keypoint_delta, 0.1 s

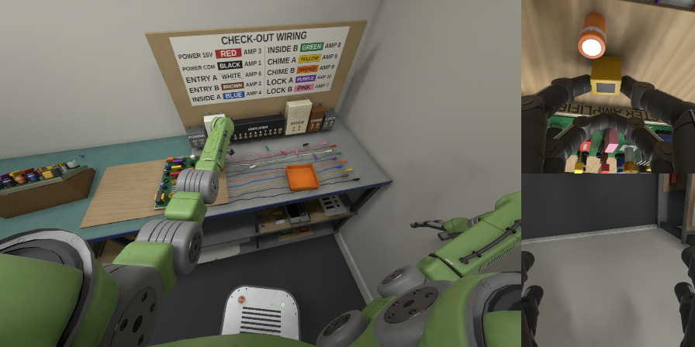R 565 590 161, 0 100 0, -12 0 99, 126, tips 18 -74 147, 18 74 147, -18 74 147, -18 -74 147. L -253 666 547, -39 91 -13, 31 0 -95, 19, tips 19 15 147, 18 -20 147, -18 -4 143, -18 6 143. Base. Camera 716, 0 79 62, 100 0 0

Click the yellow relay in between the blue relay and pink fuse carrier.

R500500500500500500500500500m500500500 L487486497505499501507499470t500473486i500541477m500527481r500473482 B500500500
